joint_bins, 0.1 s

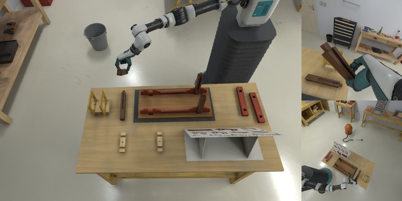R joints 40 76 38 -148 57 -121, 383 -862 214, 37 -17 -91, -16 -98 12, 22, tips 15 27 124, 24 64 126, 7 64 125, -10 41 58, -21 38 54. Torso joints 315. Base. Camera 1177 -659 1156, -52 -4 -85, 2 100 -6

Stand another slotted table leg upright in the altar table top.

124 131 130 133 128 130 19 128 128 128 128 128 128 128 128 128 128 128 128 128 128 128 121 128 128 128
